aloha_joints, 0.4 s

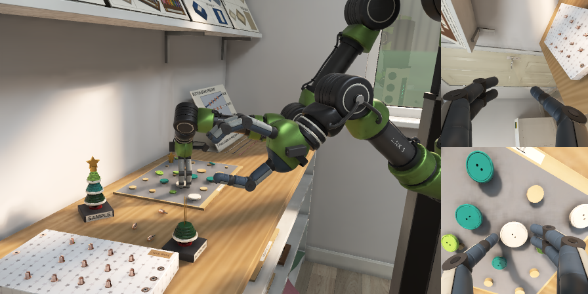R joints -5 23 73 -40 -91 -100, 621 -246 831, 0 0 -100, -21 98 0, 51, tips 0 -35 145, 12 34 146, -12 34 146. L joints 15 -16 144 0 -85 0, 507 337 1093, 96 26 -13, -13 -3 -99, 53, tips 0 35 145, 12 -35 146, -12 -35 146. Torso joints 641. Base. Camera 512 907 1265, -1 -96 -26, -100 0 4
[0.268, -0.276, 2.508, 0.003, -1.489, -0.004, 0.42, 0.000, 0.035, 0.145, 0.012, -0.035, 0.146, -0.012, -0.035, 0.146, -0.083, 0.406, 1.279, -0.693, -1.581, -1.742, 0.41, 0.000, -0.035, 0.145, 0.012, 0.034, 0.146, -0.012, 0.034, 0.146, 0.641, 0.000, 0.000, 0.000]

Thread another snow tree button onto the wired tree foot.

[0.269, -0.276, 2.509, 0.003, -1.489, -0.004, 0.42, 0.000, 0.036, 0.145, 0.012, -0.034, 0.146, -0.012, -0.034, 0.146, -0.084, 0.406, 1.264, -0.693, -1.569, -1.731, 0.40, 0.000, -0.033, 0.145, 0.012, 0.032, 0.147, -0.012, 0.032, 0.147, 0.641, 0.000, 0.000, 0.000]
